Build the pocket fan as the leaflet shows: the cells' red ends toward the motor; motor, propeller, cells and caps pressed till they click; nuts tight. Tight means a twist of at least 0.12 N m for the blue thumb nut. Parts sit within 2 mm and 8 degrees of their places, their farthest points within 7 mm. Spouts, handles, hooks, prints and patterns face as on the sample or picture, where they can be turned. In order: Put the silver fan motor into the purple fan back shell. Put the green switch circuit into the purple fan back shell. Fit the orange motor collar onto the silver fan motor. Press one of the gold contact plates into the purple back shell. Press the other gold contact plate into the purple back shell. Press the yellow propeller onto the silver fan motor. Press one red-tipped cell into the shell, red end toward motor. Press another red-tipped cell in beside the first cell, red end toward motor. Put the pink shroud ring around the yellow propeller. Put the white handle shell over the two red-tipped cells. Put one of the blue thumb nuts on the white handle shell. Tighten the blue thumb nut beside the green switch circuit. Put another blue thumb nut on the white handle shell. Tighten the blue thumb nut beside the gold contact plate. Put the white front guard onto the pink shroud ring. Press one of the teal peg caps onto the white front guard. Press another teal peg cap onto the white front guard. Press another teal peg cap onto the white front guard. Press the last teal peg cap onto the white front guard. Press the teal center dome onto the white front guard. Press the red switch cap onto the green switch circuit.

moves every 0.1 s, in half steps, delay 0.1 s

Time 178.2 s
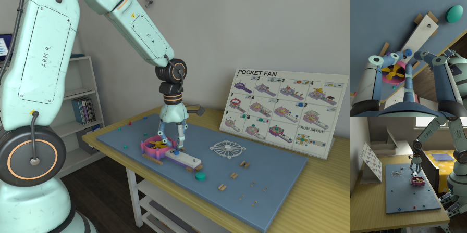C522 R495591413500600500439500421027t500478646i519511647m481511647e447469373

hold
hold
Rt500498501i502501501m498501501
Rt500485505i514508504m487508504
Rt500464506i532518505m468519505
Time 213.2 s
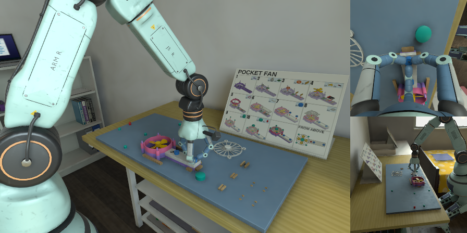C522 R510601399500600499402500479014t500485633i513507633m487508633e459474375

Rt500503497i494497496m506497496
Ri494497495m506497495
Rm506496495
Rt500504497
R500500500500508500500i493497496m507496495
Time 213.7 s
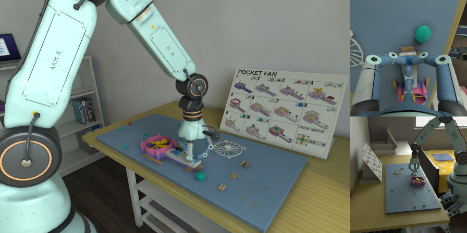C522 R510601399500600499402500479013t500485633i513507633m487507633e458474375

R500500500500550500500t500505496i492496495m508496494
R500500500500596500500
R500500500500614500500t500506496i491496494m509495493
R502500499500618500500t500507495i490495493m510494492
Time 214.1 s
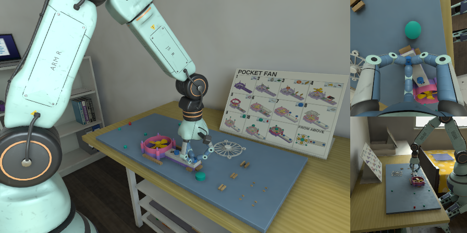C522 R510601399500600499401500515013t500485633i513507633m487507633e458474375

R502500499500620500500
R502500499500620500500t500508495i488494492m511493492
R502500499500620500500t500508494i488494491m512493491
R502500499500620500500
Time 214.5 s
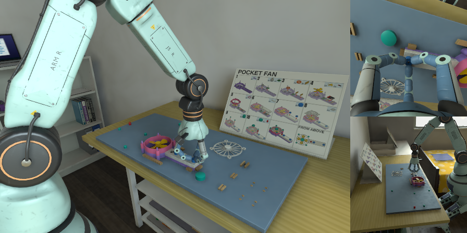C522 R510601399500600500460500592013t500486633i513507633m487508633e459474375

R502500499500620500500t500509494i486493490m513492490
R502500499500620500500t500509493i485493489m513491489
R500500500500620500500t500510493i484494488m514490488
R500500500500618500500
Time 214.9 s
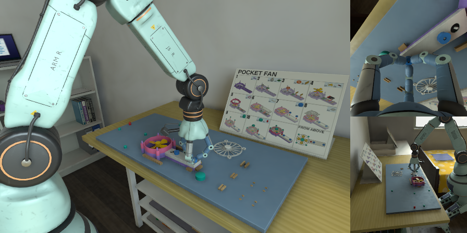C522 R510601400500600500537500593013t500486633i514505633m488509633e459474375

R500500500500618500500t500511492i482494487m514488487
R500500500500618500500i480496487m513485487
R500500500500620500500t500512491i479497486m513484486
R502500499500620500500i478500486m513482485
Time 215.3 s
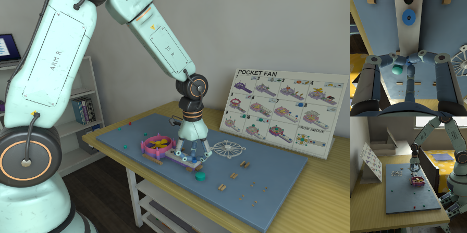C522 R510601400500600500598500519014t500486632i515500632m491512633e459474375

R502500499500620500500t500513491i477502485m513480484
R502500499500620500500t500513490i476504485m511478484
R501500497500620500500t500514490i476506485m510475483
R500500496500620500500t500514489i478508487m510473482
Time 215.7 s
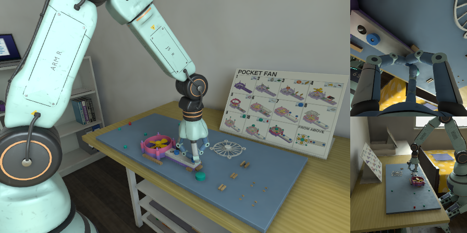C522 R510601400500600500576500435012t500487632i511495630m494516632e459474375

R500500496500618500500i482501487m512479484
R501500497500620500500t500515490i481500486m512478483
R500500496500620500500t500515491m509480487
R500500496500618500500t500513493m509489491
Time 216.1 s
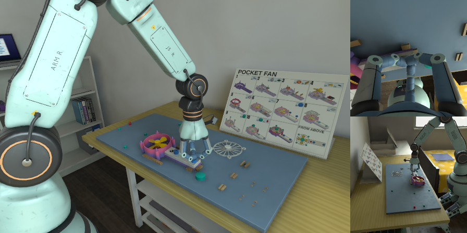C522 R510601400500600500507500400001t500490629i509496629m500505626e459474375

R500500496500618500500t500496504i495506504m496497506
R499502494500612500500t500501500i493505499m498496501
R497502495500570500500t500508496i484500492m507492494
R495502496500526500500t500505501i494507502m498499503
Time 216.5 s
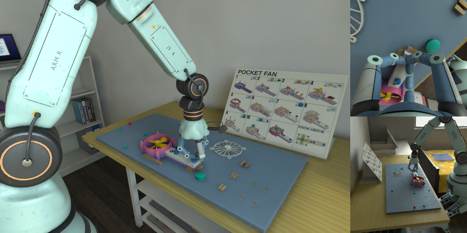C522 R510601400500600500424500435001t500488632i509495631m499503629e459474375

Rt500504501
Rt500505500m497499503
Rt500504496i494501497m501497498
Rt500501496i497503497m498499499
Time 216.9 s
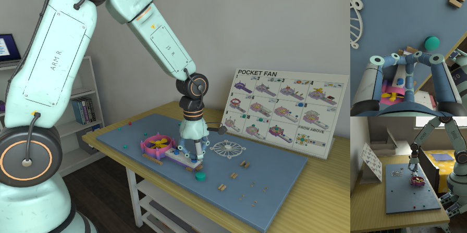C522 R511601400501600500421501439000t500490635i509496633m498503632e458474374

R494502497t500495498i504507499m490503500
R496502497t500491499i509511500m485507502
R496504497498494501500i510511501m485508502
R496506497498456501500i506514502m488507502
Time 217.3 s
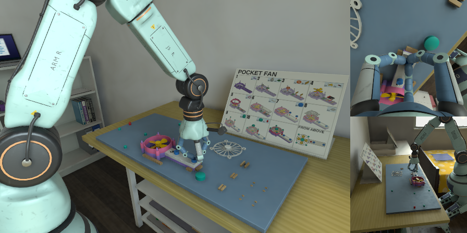C522 R510601400501600500421500439010t500485633i513498631m492505631e458474375

R498508501500414500500m491505502
R500506500500392500500i500504500m496502501
R500502500500392500500i499501500m501500500
R500500500500432500500m502499500
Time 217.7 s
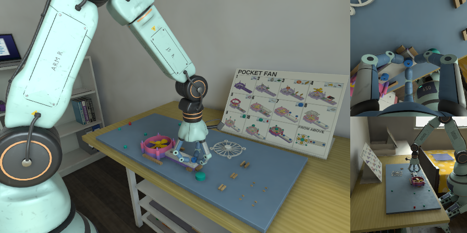C522 R510602399500600499473499404027t500480633i519511633m480512633e459474375

R500500500501474502500m502499500
hold
Ri500499500
Rt500504500i496497500m504497500
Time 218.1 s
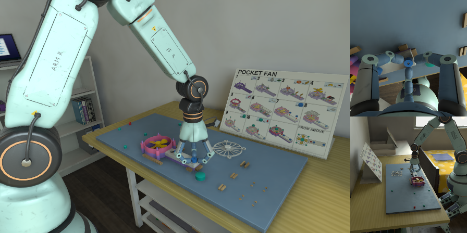C522 R510602399500600500494500400025t500480633i518511633m482511633e459474375

Rt500505500
Ri495498500m504497500
Rt500504500i495497500m505498500
Rt500499500i495497500m501500500
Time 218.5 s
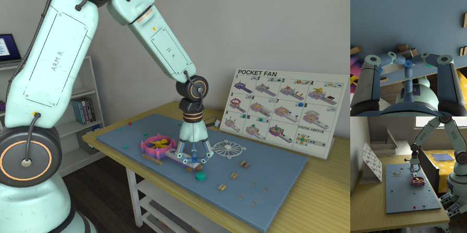C522 R510602399500600500494500400017t500484633i514508633m485508633e459474375

Rt500502499i497498498m504498498
Rt500508494i489494491m512493491
Rt500513491i484491486m517490486
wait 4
R500500500500506500500
R500500500500542500500
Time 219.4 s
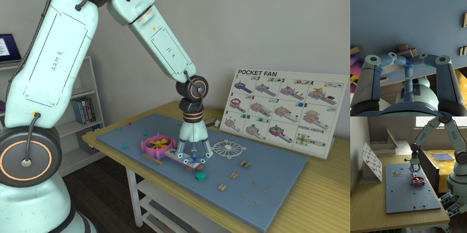C522 R510602399500600500494500400013t500485632i512507632m487508632e459474375

R500500500500584500500
R500500500500606500500m514489488
R500502500500606500500t500513491i480492485m515486486
R500502500500570500500t500512492i480495486m513485487
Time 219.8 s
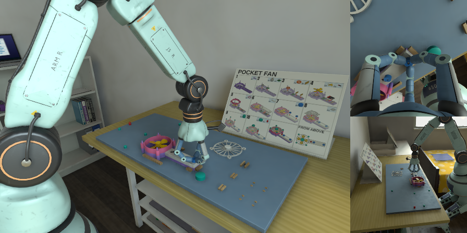C522 R510602399500600500453500412014t500485632i514504633m489510632e459474375

Rt500513491i477496483m513481484
Rt500515489i475496480m514479482
Ri474496479m515478481
Rt500513491i478495483m514482484
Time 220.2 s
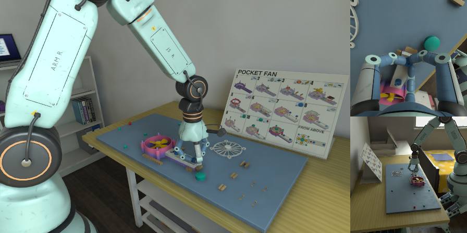C522 R510602399500600500422500438014t500485632i515502632m491513632e459474375

R500502500500502500500t500505497i491498495m506493495
Rt500499500i501500500m499500500
Rt500497500i503502500m497501500
Rt500495500i504503500m495503500
Ri504503500
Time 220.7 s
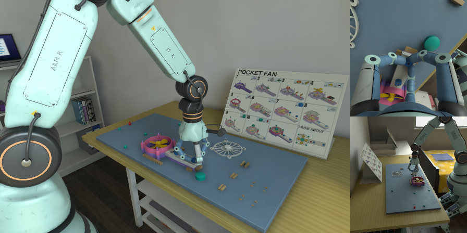C522 R510602399500600500421500438015t500485632i516502632m491513632e459474375

Ri503503500m496501500
Ri500504500m496498500
Rt500499501i499505501m497496501
Rm497496501
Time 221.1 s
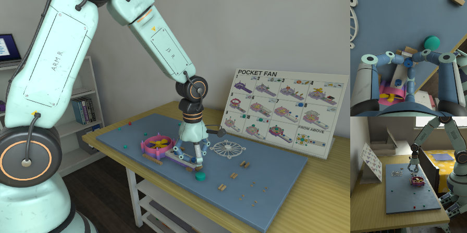C522 R510603399500600500421500438024t500480632i520506632m485515632e459474375

R501498502
R494484506500494500500i499501500
R485470513500484500500
R474474524500458500500
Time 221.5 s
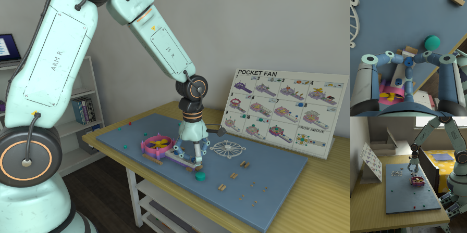C522 R509601400500600500422500437025t500479633i518509633m482511633e458474375

R466484533500428500500
R464492534500414500500
R467496530500412500500
R465502531500412500500
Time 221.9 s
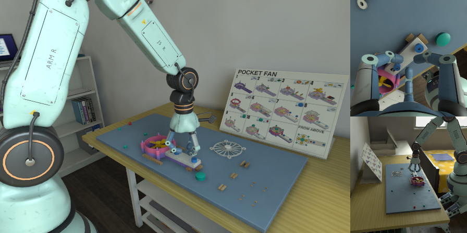C522 R504597405500600500451500413025t500479633i518510633m482511633e453471374

R463510532501418502500
R474518524501444502500
R486524512500470500500
R496520505500490500500
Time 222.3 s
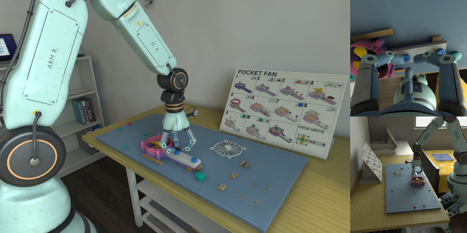C522 R496599412500600500515500401025t500479633i518510633m482511633e452471376

R498514501
R500508500
hold
hold
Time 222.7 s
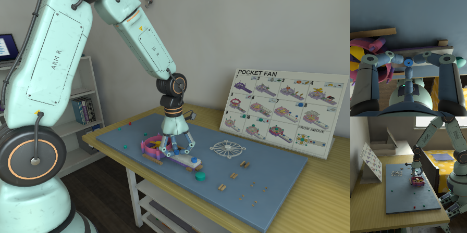C522 R495602413500600500519500402025t500479633i518510633m482511633e453473378

R503500501t500505500i495498500m504497500
hold
Rt500505500i495497500m505497500
Rt500504500i495497500m505497500
Rt500500499i499499499m501499499
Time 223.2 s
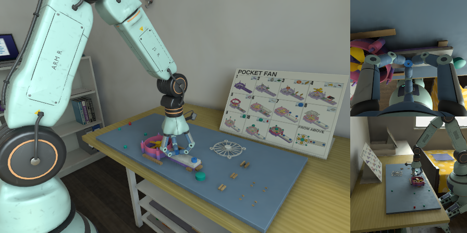C522 R496603413500600500519500402017t500484633i514508633m485508633e453473378

R502500499500508500500t500506495i491495492m509495492
R502502499500546500500t500512490i483490484m517490484
R501502502500588500500t500517487i478488479m522487479
R501500502500606500500i479489482m520486482
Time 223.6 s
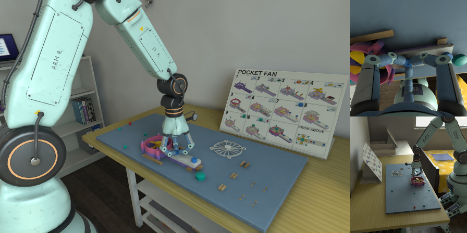C522 R496603413500600500504500400014t500484632i512506632m487508632e454473378

R503500501500604500500t500516489
R500500500500566500500
R501500502500524500500i476493481m518482481
hold
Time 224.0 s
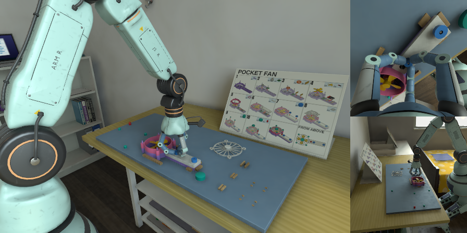C522 R496603413500600500444500417014t500485632i514503632m490512632e454473378

Ri475495481m516480481
Rt500512492i481493486m515486486
Rt500504497i492498496m505494496
Rt500499500i501500500m499500500
Rt500497500i503502500m497502500
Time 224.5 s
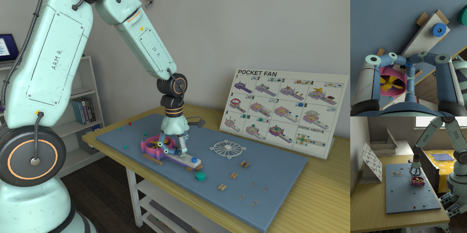C522 R496603413500600499440500420014t500485632i515503632m490512632e454473378

Rt500495500i505503500m495502500
hold
Ri502502500
Ri500503500m497498500
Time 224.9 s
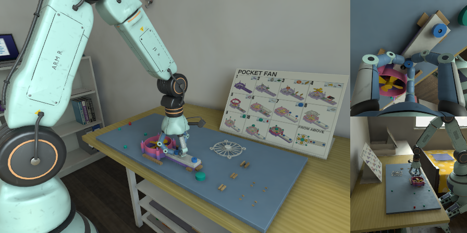C522 R496603413500600500440500420022t500481632i519505632m486514632e454473378

Ri499504500m497497500
Rt500499501
hold
Rm499499501
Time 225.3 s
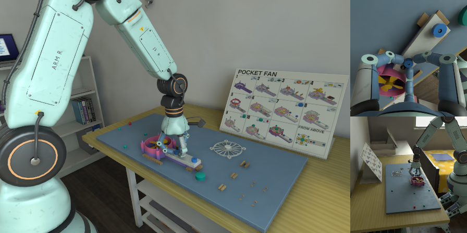C522 R496603413500600500440500420025t500480632i518509632m483511632e454473378

Ri500501500
R502496499t500496500i503503500m496501500
R510482501
R522468506500496500500
R553474514500490500500
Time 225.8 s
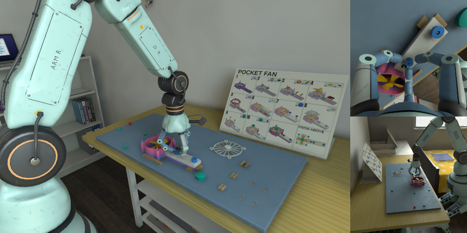C522 R497600413500600500440500420031t500476633i520512632m480512632e453473378

R586486523500486500500
R602498527500480500500
R605504528500476500500
R608506529500476500500
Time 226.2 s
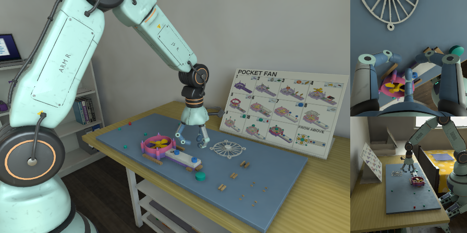C522 R516597418500600500451500413033t500475633i521512632m479512632e460477380

R605508528502476499500
R596510524501480497500
R578510520501486497500
R554508515502492499500
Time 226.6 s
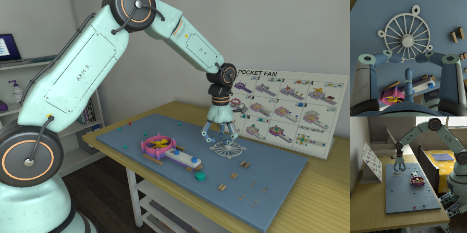C522 R536599423499600500464499407033t500475633i521512632m479512632e474489386

R533508509500496500500
R516510505
R505510502
R502506499
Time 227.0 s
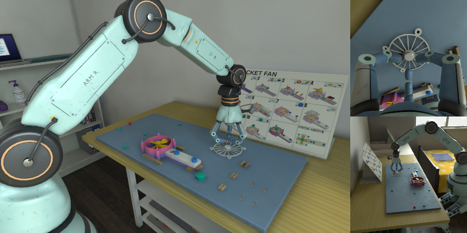C522 R544601425499600500468499405033t500475633i521512632m479512632e480495388

R500502500
hold
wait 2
R496510497
R495520496
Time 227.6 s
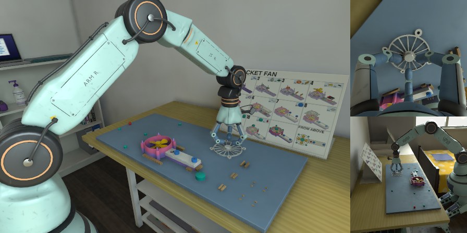C522 R544601425500600500468500405033t500475633i521512632m479512632e480495388

R496520497
R498514501
R500510500
R500508500
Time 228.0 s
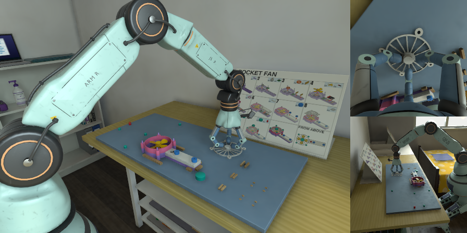C522 R544605425499600500468500405033t500475633i521512632m479512632e481496388

hold
R500502500
hold
hold
Rt500506500i496498500m504498500
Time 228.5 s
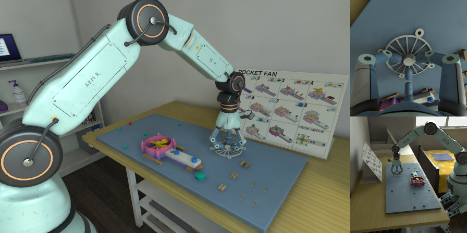C522 R544606425500600500468500405033t500475633i521512632m479512632e481497389

hold
Rt500506500i496498500m504498500
Rt500504500i496497500m504498500
Rt500503500i496497500m504497500
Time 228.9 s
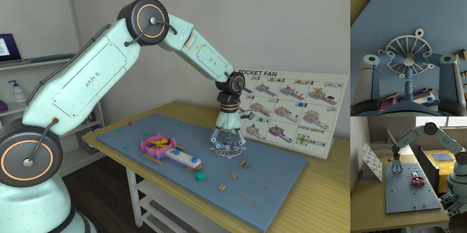C522 R544606425500600500468500405024t500481633i518510632m482510632e481497389

Rt500503500i496498500m504497500
Rt500504500i496498500m504497500
Rt500499500i496498500m501500500
Rt500501498i498499498m503499498
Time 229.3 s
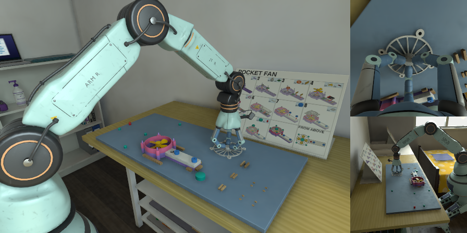C522 R544606425500600500468500405016t500484633i514508633m486508633e481497389

Rt500503497i496497496m505497496
hold
Ri495498497
hold
